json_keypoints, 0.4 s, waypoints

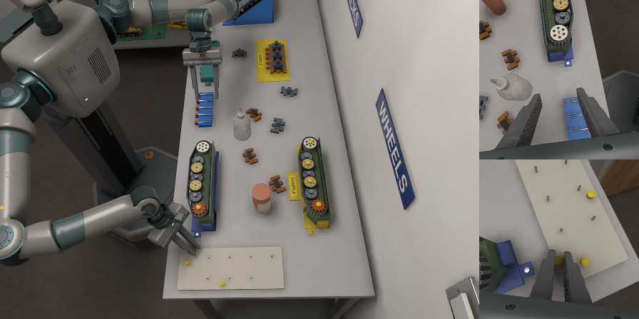R 685 -313 28, 43 -2 -90, -3 -100 0, 14. L 478 163 174, 20 -38 -91, -89 -47 0, 60. Base. Camera 1045 -542 1122, -30 45 -84, 88 46 -6
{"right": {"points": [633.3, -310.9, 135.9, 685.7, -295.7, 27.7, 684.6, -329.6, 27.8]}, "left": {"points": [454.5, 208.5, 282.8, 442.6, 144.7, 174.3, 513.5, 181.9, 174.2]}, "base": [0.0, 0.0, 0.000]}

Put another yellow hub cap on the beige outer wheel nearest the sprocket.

{"right": {"points": [633.3, -311.4, 150.0, 685.5, -303.0, 41.8, 684.9, -323.4, 41.9]}, "left": {"points": [454.3, 208.4, 282.9, 442.5, 144.5, 174.3, 513.4, 181.8, 174.2]}, "base": [0.1, 0.0, 0.000]}
